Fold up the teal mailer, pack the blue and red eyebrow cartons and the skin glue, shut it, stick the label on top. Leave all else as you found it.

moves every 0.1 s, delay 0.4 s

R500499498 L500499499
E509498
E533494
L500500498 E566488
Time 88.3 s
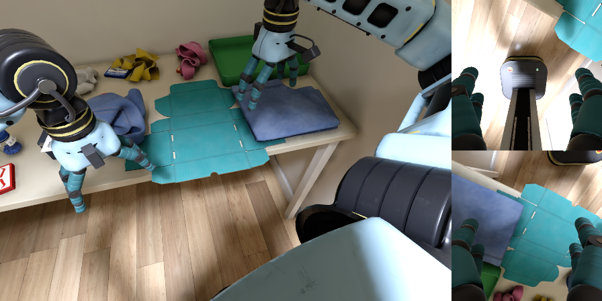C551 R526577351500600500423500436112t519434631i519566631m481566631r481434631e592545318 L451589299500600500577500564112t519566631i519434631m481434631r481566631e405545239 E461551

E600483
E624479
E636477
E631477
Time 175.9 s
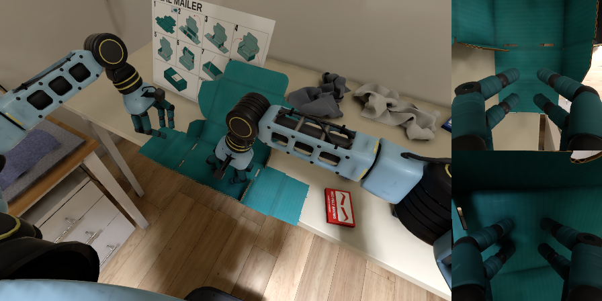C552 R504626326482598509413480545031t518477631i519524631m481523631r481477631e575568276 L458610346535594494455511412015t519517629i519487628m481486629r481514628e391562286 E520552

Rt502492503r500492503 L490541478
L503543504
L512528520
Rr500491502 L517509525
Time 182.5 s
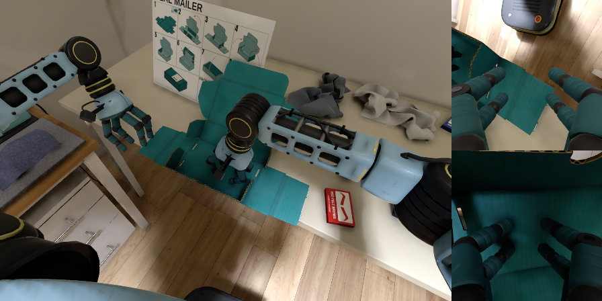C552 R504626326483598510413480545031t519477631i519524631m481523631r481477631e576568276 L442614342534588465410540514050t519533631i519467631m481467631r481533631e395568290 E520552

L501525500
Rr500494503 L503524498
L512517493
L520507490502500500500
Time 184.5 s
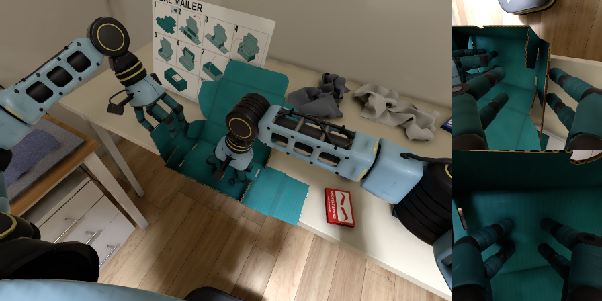C552 R504626326483598510413480545031t519477631i519524631m481523631r481477631e576568276 L471601342537591480419542542050t519533631i519467631m481467631r481533631e402572297 E520552

L478475513
L474470517500500501500
L487478523499501507500e515486517
L504492529498502514500r500501500e533482530
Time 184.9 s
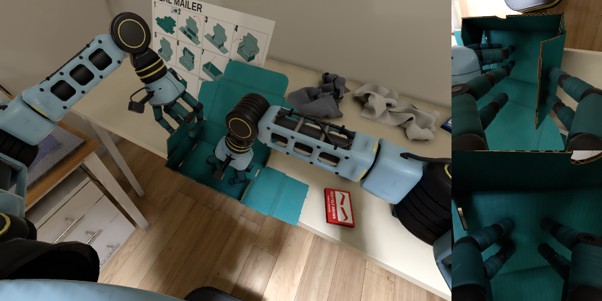C552 R504626326483598510413480545030t519477631i519524631m481523631r481477631e575568276 L478597341537591480419542542050t519533631i519467631m481467631r481532631e407573301 E520552

L517508531497503520500e544481534
L522519531497503523500e549480532
L521527528498503523500e549481527
L520531526499503523500e549480522
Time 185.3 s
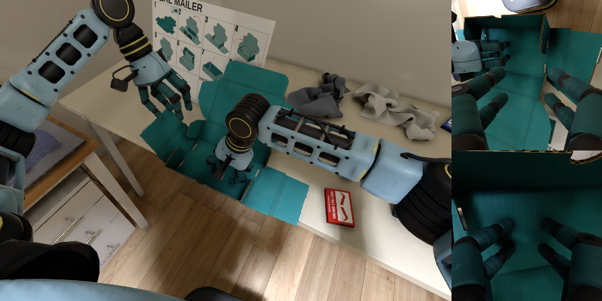C552 R504626326483598510413480545031t519477631i519524631m481523631r481477631e576568276 L472590348532592479418538542049t519533631i519467631m481467631r481532631e411569306 E520552

L519533524499503523500e555481520
Rr500494501 L518532523499503523500e558482514
L512522516500502516500
L506511509501501509500
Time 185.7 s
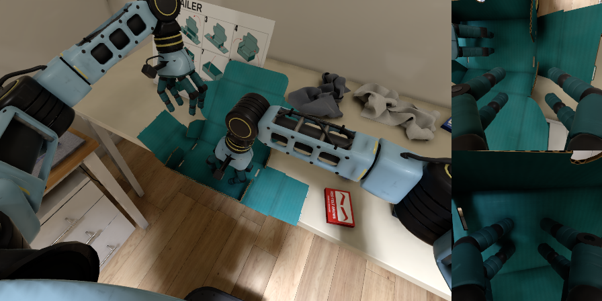C552 R504626326483598510413480545031t519477631i519524631m481523631r481477631e575568276 L479598358507596473412518544049t519533631i519467631m481467631r481533631e427562315 E520552

Rr500494502
hold
hold
hold
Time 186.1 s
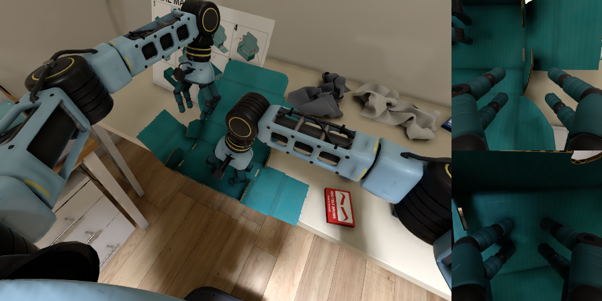C552 R503626326482598509413480545030t519477631i519524631m481523631r481477631e575568276 L482606363487595472411501546049t519533631i519467631m481467631r481533631e442557319 E520552

L499510497
L497521494
L496529491
L496530490
L498521493
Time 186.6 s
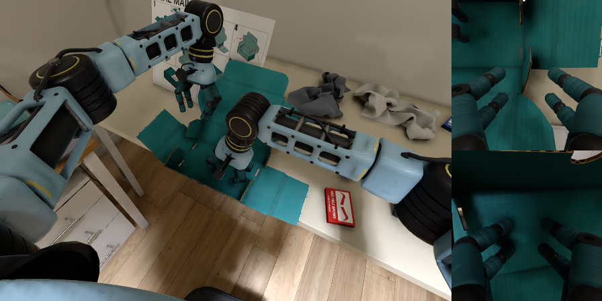C552 R504626326482598509413480545030t519477631i519524631m481523631r481477631e575568276 L483606364486595472411500546049t519533631i519467631m481467631r481533631e442558319 E520552

L499511496
hold
Rt500491502 Lt500495500i500505500m500505500r500495500
hold
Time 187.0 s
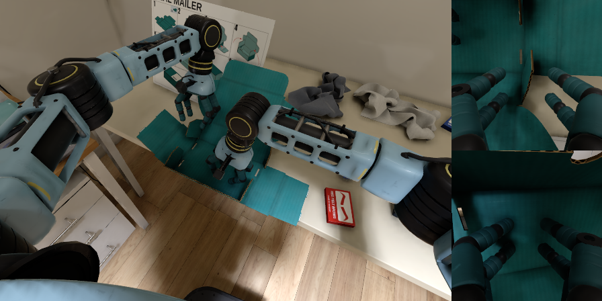C552 R504626326482598509413480545030t519477631i519524631m481523631r481477631e575568276 L481615361486595472411500547049t519533631i519467631m481467631r481533631e439562318 E520552

L501500500t500495500i500505500m500505500r500495500
Lt500495500i500505500m500505500r500495500
Lt500495500i500505500m500505500r500495500
Lt500495500i500505500m500505500r500495500
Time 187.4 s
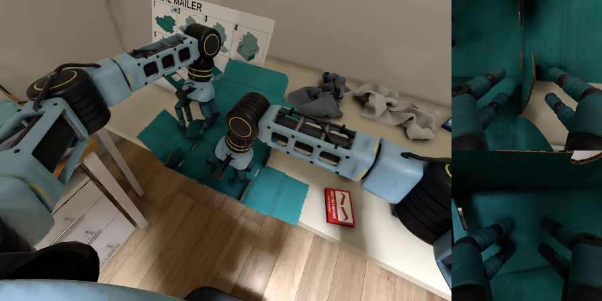C552 R504626326482598509413480545030t519477631i519524631m481523631r481477631e575568276 L481617360486595472411500546045t519530631i519469631m481469631r481531631e439563318 E520552

Lt500495500i500505500m500505500r500495500
Lt500495500i500505500m500505500r500495500
Lt500495500i500505500m500505500r500495500
Lt500495500i500505500m500505500r500495500
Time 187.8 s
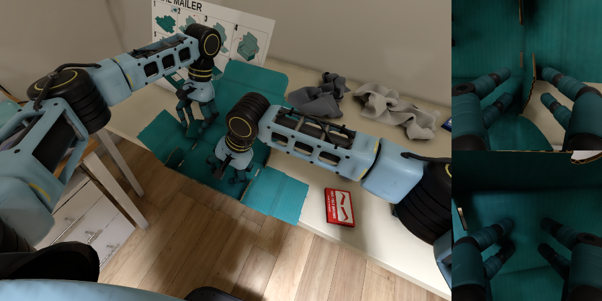C552 R504626326482598509413480545030t519477631i519524631m481523631r481477631e575568276 L481617360486595472411500546033t519524631i519475631m481475631r481525631e439563318 E520552

Rt500491503r500494503 Lt500495500i500505500m500505500r500495500
Lt500495500i500505500m500505500r500496500
Lt500495500i500505500m500505500r500496500
Lt500495500i500505500m500505500r500496500
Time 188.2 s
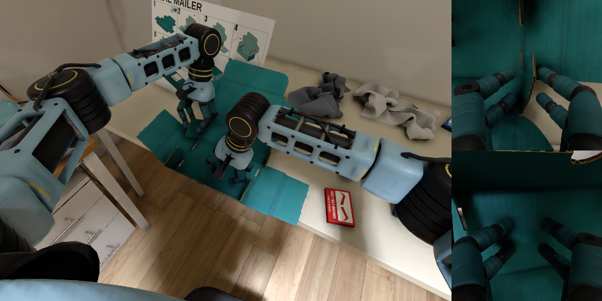C552 R504626326482598509413480545030t519477631i519524631m481523631r481477631e575568276 L481617360486595472411500546021t519518631i519481631m481481631r481519631e439563318 E520552

Lt500495500i500505500m500505500r500496500
Lt500495500i500505500m500505500r500496500
Lt500499500i500505500m500499500r500496500
Rt500490501r500493501 Li500505500m500500499r500496500
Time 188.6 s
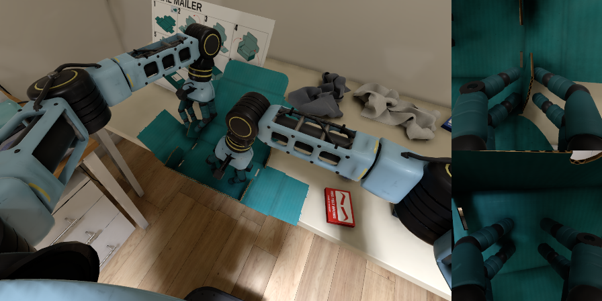C552 R504626326482598509413480545030t519477632i519524631m481523631r481477632e575568276 L481617360486595472411500546009t519512631i519486631m481487631r481514631e439563318 E520552

Li500501499r500495500
hold
Lt500492497i500510496m500510497r500492497
Rr500494502 Lt500480489i500528483m500528485r500476484
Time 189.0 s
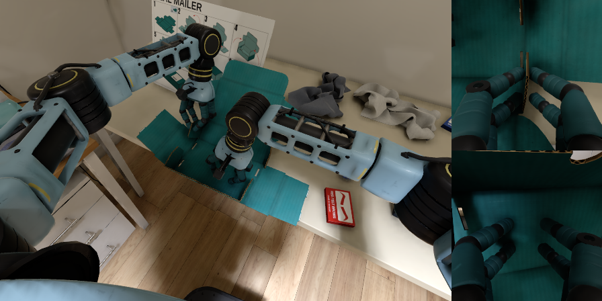C552 R504626326482598509413480545030t519477632i519524631m481523631r481477632e575568276 L481616360486595472411500547001t519509632i519491631m481488632r481510631e439563318 E520552

Rt500491502 Lt500471481i500540468m500540470r500464470
Lt500469477i500542462m500542464r500463465
Lt500470478m500541465
Lt500471479
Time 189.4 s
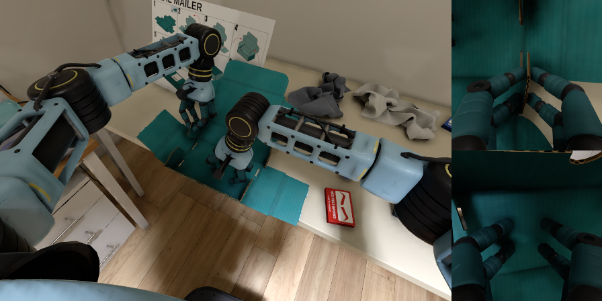C552 R504626326482598509413480545031t519477631i519524631m481523631r481476631e575568276 L481617360486595472411500547000t519508631i519493631m481489631r481504630e439563318 E520552

L501499500r500464466
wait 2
L502499499
Rr500495502
hold
L502499499
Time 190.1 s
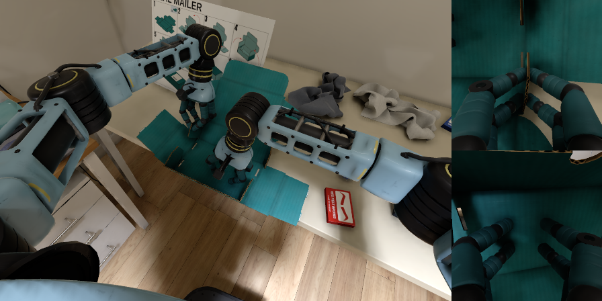C552 R504626326482598509413480545031t519477631i519524631m481523631r481477631e575568276 L482617360486595472411500546000t518506630i519494630m481491630r481503629e439563318 E520552

Rt500492502 L503499499
hold
L503499499
hold
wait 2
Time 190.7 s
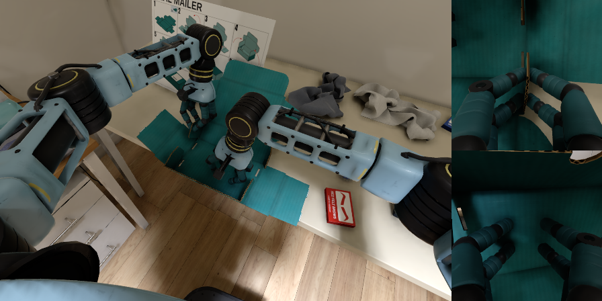C552 R504626326483598509413480545031t519477631i519524631m481523631r481476631e575568276 L482617360486595472411500546000t518506630i519494630m481492630r481504629e439563318 E520552

hold
L502499498501500500500
Rr500496502 L500500495507500497500
L498500491513500493500m500539467r500462465
L495500488518501490500
L494501486519501489500
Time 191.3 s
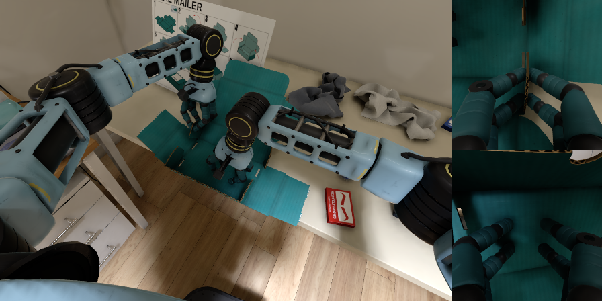C552 R504626326483598509413480545031t519477631i519524631m481523631r481476631e575568276 L482617360486595473411500546000t518506630i519494630m481492630r481504629e439563318 E520552

L495502486520501489500
L495503487519500489500e455497478
L495505487519500489500
L495506487519501489500
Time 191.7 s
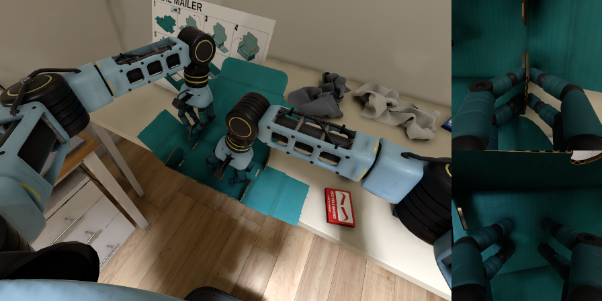C552 R504626326483598509413480545031t519477631i519524631m481523631r481477631e575568276 L481617357494599491411499546000t519506630i519494630m481492630r481504629e425564314 E520552

L495507487519501490500
L495508488519501490500
L495509488519501490500
L496510489518501490500
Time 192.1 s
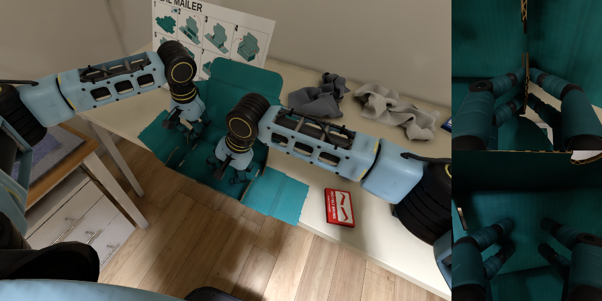C552 R504626326483598509413480545031t519477631i519524631m481523631r481477631e575568276 L479618354507599515411500545000t519506630i519494630m481492630r481504629e410563307 E520552

Rt501492502 L498508492512501493500
Rt501492502
Rt500492502
Rt500492503r500496503
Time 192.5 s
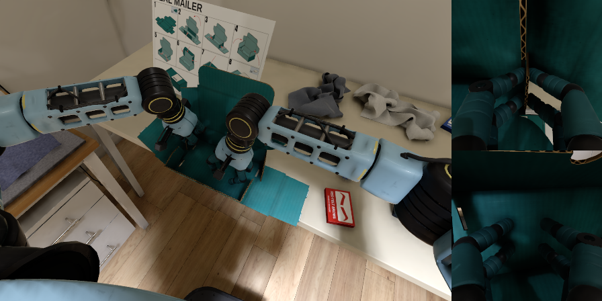C552 R504626326483598509413480546031t519477631i519524631m481523631r481477631e575568276 L478620351519591537411499546000t518506630i519494630m481492630r481504629e400562297 E520552

hold
hold
R500487500500500498500t500483501i500506500m500508500r500488501
R502466499500500495500t500482501r500486501e497478505
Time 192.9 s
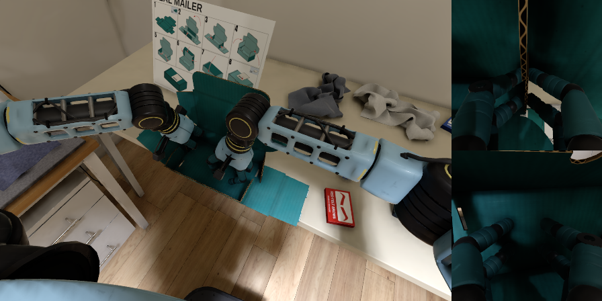C552 R504626326483598509413480546030t519477632i519524631m481523631r481477632e575568276 L478621350522588542411500546000t518506630i519494630m481493630r481505630e397562295 E520552

R512449494501501493500t500484500m500506500r500489500
R525448486501501491500t500502498i500503500r500499498 Lt500472481
R541460479500501490500t500508498r500504498 Lr500461464
R550477476500500490500t500509499
R542508480499500490500
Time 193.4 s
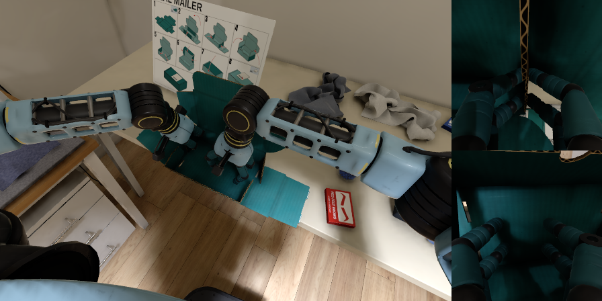C552 R505618325487599509413484546052t519460633i519529631m481529631r481466633e575563277 L478621349522588542411501546000t518506630i519494630m481492630r481504629e397562294 E520552

R527534486499501490500
R512540493
R504530497t500505500i500495500m500495500r500505500
R501515499t500505500
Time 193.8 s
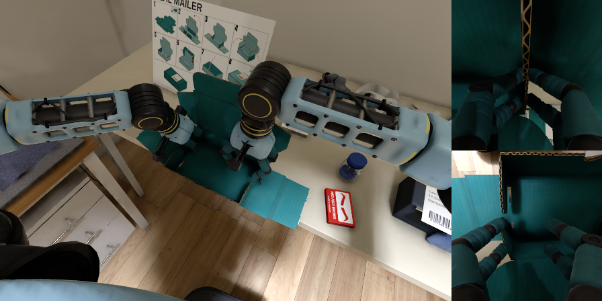C552 R519609319498599511412493546045t519469631i519530631m481530631r481469631e586557274 L478621349522588542411500546000t518506630i519494630m481492630r481504629e397562294 E520552

R501507499500500499500t500505500i500495500r500505500
R500502500t500505500i500495500m500495500r500505500
Rt500505500i500495500r500505500
R499500500t500505500i500495500m500496500r500505500
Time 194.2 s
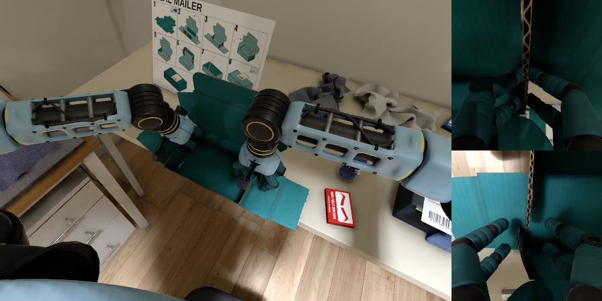C552 R522620317504599509412499547038t519473631i519527631m481527631r481472631e586562274 L478621349522588541411501546000t518506630i519494630m481492630r481504629e397562294 E520552

R499500500t500505500i500495500m500496500r500505500e497496502
R498499500t500505500i500495500m500496500r500505500
Rt500505500i500495500m500496500r500505500
R499500500t500505500i500495500m500496500r500505500
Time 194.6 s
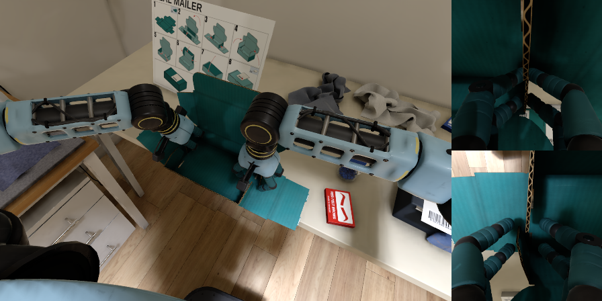C552 R522621318505599509412500547026t519479631i519521631m481522631r481478631e585562274 L478621349522588541411500546000t518506630i519494630m481492630r481504629e397562294 E520552

R499500500t500505500i500495500m500496500r500505500
Rt500506500i500495500m500496500r500499500
R499500500t500506500i500495500m500496500
Rt500506500i500495500m500496500
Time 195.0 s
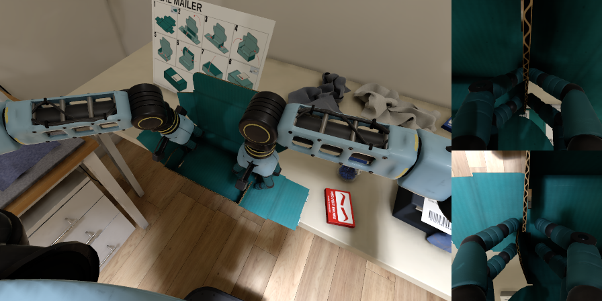C552 R521620318505599509412500547014t519486631i519516631m481518631r481483631e585561274 L478621349522588541411500546000t518506630i519494630m481492630r481504629e397562294 E520552

Rt500505500i500495500m500496500
Rt500501500i500499500m500496500
R500500499501500500500i500500499m500496501
R500502498506500497500i500500499m500496500
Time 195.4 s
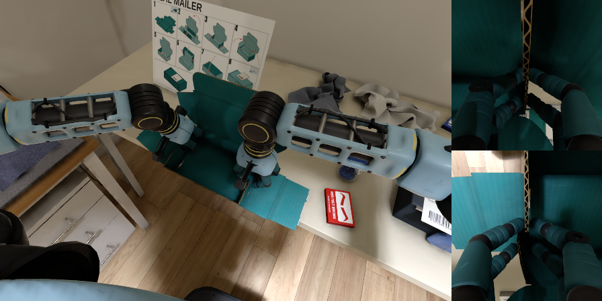C552 R521621318505599509412500547002t519492631i519510631m481513631r481482631e584561275 L478621349522588541411500546000t518506630i519494630m481492630r481504629e397562294 E520552

R500504498512500494500m500495500
R499505498516500491500t500507497i500490496m500491496r500510497
R499506498518500491500t500519489i500472484m500475484r500529486
R499506498519500490500t500529480i500460469m500464469r500541472
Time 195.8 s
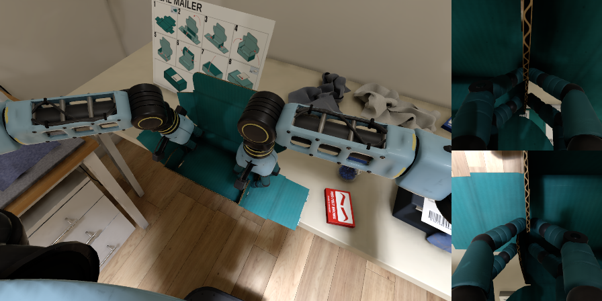C552 R521621318506599511412500547001t519493632i519510631m481509631r481481631e584561275 L478621349522588541411500546000t518506630i519494630m481492630r481504629e397562294 E520552

R499506498519500490500t500530477i500458463m500466468r500540470
R499506498519500490500r500538471
R500507498518500490500m500467469
R500508498518500490500t500529479i500459464
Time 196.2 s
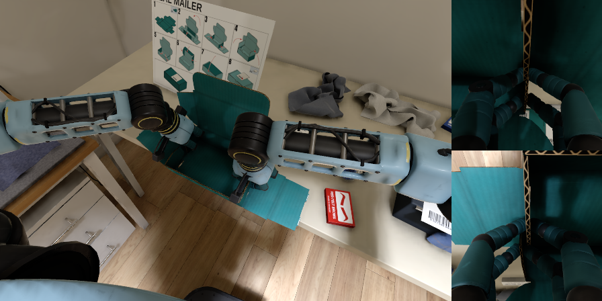C552 R521622318516594530412500547000t518496630i519508630m481501628r481488629e583559275 L478621349522588541411500547000t518506630i519494630m481492630r481504629e397562294 E520552

R500508499518500490500
R500507499513500493500
Ri500458463
hold
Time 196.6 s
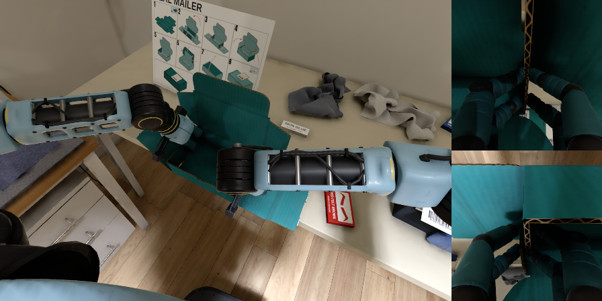C552 R521624318526583549412500547000t519496629i519508630m481500628r481488629e579559277 L478621350522588542412500547000t518506630i519494630m481492630r481504629e397562295 E520552

hold
hold
L500500500500500500500
Lt500473482i500542461r500461463
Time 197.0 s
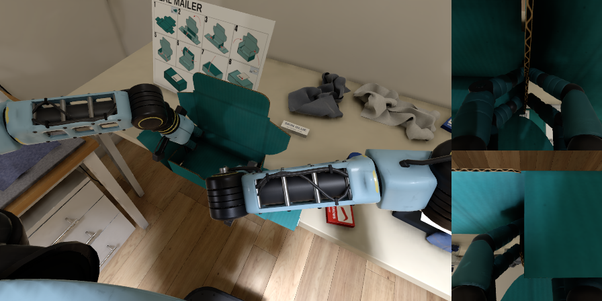C552 R521624319531576558412500547000t519496629i519508630m481500627r481488629e576559278 L478621350522588542412500547000t518506630i519494630m481492630r481504629e397562295 E520552

hold
hold
L501499499
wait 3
Lt500480488i500533475m500529479r500470476
Rt499528480m500467470 L500500499t500495498i500510495m500509496r500491495
Lt500502500i500497500m500498500r500502500
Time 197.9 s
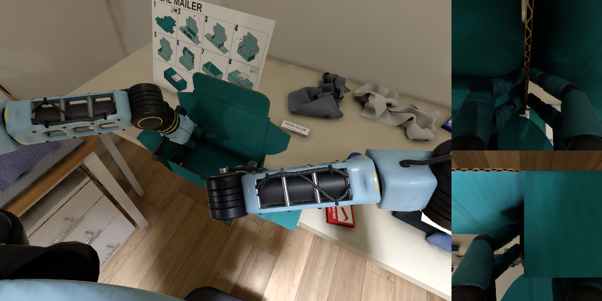C552 R521624318531576558412500547000t519496629i519508630m481500627r481488629e576559277 L478620349522588541411501547000t518507630i519494630m481492630r481505629e397562294 E520552

Lt500504500i500495500m500496500r500504500
Lt500505500i500493500m500494500r500506500
Lt500511500i500488500m500489500r500512500
Lt500509501i500491501m500493501r500511501
Lt500505501r500507501
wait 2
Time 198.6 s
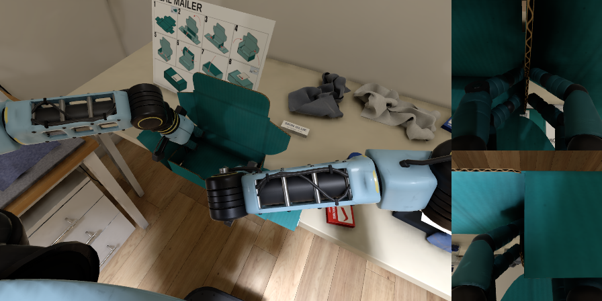C552 R521624318531576558412500547000t519496629i519508630m481500628r481488629e576559277 L478621349522588541412500547008t518512630i519488631m481487630r481510630e397562294 E520552

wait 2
L500497499
L498488496
L495477492
L493467489
Ri500458461 L491466489499500499500t500507500i500493500m500493500r500507500
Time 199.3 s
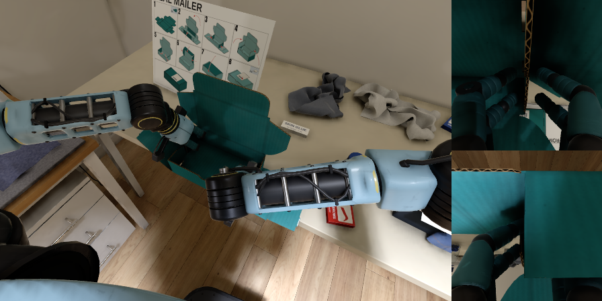C552 R521624318531576558412500547000t519496629i519508630m481500628r481488629e576559277 L478621349522588541412500547022t518519631i519481631m481481631r481519631e397562294 E520552

L482475495493499495500
L472486503487499490500
L464494509483499485500
L461497512482499483500
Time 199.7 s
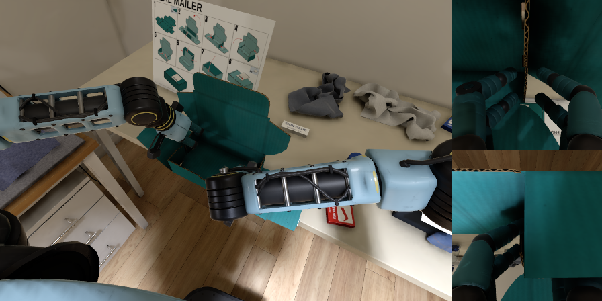C552 R521624318531576558412500547000t519496629i519508630m481500628r481488629e576559277 L476613347522588542411500547023t518519631i519481631m481481631r481519631e394558291 E520552

L461497513482499482500
L461496513483499483500
L461497512483499483500
L462497511482499483500
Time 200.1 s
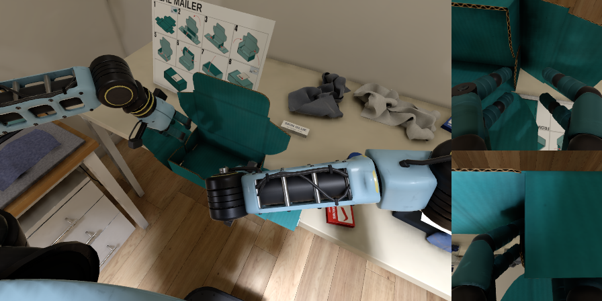C552 R521624318531576558412500547000t519496629i519508630m481500627r481488629e576559277 L467608347532590529412517544036t518526631i519474631m481474631r481525631e389554283 E520552

L462498511482499483500
L463499512482499483500
Rt499527481 L464504511482499483500
L468512510483499483500
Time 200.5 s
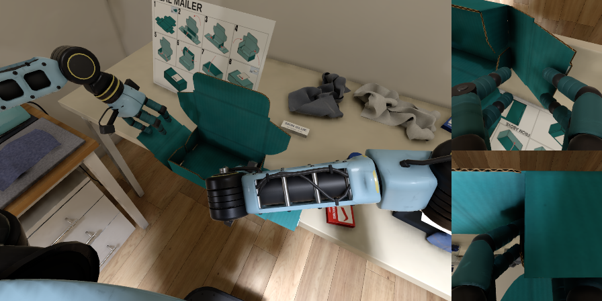C552 R521624318531576558412500547000t519496629i519508630m481500628r481488629e576559277 L454607351550586511418543537036t518526631i519474631m481474631r481526631e387552280 E520552

L478523506484499484500
L489532503486499486500
L500537499490499491500
L507534496495500497500t500504500i500496500m500496500r500504500
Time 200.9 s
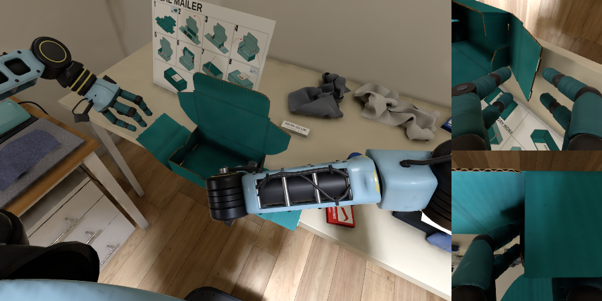C552 R521624318531576558412500547000t519496630i519508630m481500628r481488629e576559277 L441607355567574494429566524036t518526631i519474631m481474631r481526631e390556285 E520552

L515518493499502502500
L521500492501505505500
L527486493503508507500i500496500
L528478495503512509500
